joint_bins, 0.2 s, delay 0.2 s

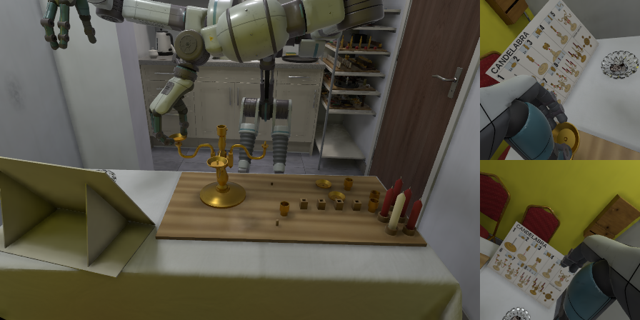R joints 32 97 14 114 89 -72 26, 604 -509 486, 0 0 -100, 100 0 0, 119, tips 21 -14 152, 30 130 154, 6 130 155. L joints 126 10 -107 98 78 -58 58, 647 -222 232, -18 11 -98, -78 58 21, 34, tips 20 -30 153, 34 -84 154, 9 -83 153. Torso joints 456. Base. Camera 1419 96 565, -88 -14 -46, -16 99 1

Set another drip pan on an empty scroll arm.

128 128 128 128 128 128 128 255 128 128 128 128 128 128 128 128 128 126 129 127 129 125 130 130 39 128 128 128 128 128 128 128 128 128 128 128 128 128
